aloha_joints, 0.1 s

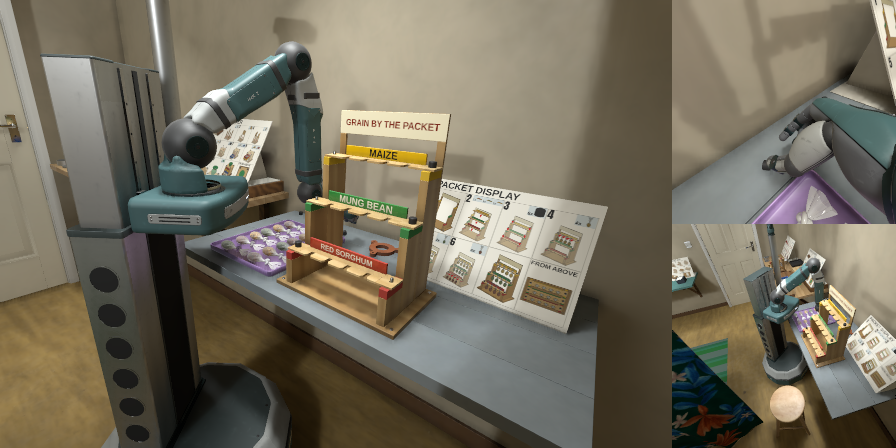R joints -40 48 129 -52 64, 440 365 74, 4 74 -67, 99 -11 -6, 17, tips 15 24 124, 15 69 125, 6 44 74. Torso joints 599. Base. Camera 395 -762 446, 1 95 -33, 100 1 4
[-0.695, 0.837, 2.247, -0.902, 1.125, 0.18, 0.015, 0.024, 0.124, 0.015, 0.069, 0.125, 0.006, 0.044, 0.074, 0.599, 0.000, 0.000, 0.000]

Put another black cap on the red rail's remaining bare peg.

[-0.697, 0.863, 2.229, -0.912, 1.002, 0.18, 0.015, 0.024, 0.124, 0.015, 0.070, 0.125, 0.006, 0.044, 0.074, 0.599, 0.000, 0.000, 0.000]
